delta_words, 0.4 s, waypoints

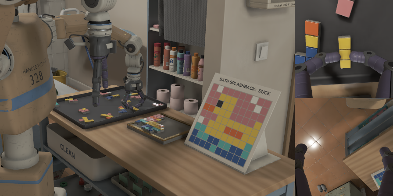R -115 330 1040, 0 100 0, 6 0 100, 126, tips 0 -74 146, 0 74 147. L -55 676 1866, 0 100 0, 82 0 57, 13, tips 0 17 130, 0 -13 130. Base. Camera 688, 0 32 95, 100 -1 0

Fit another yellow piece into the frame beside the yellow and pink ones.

R near 1 tipaway 0i500500500 L up 11 cw 1 close 13t500494498i500509496
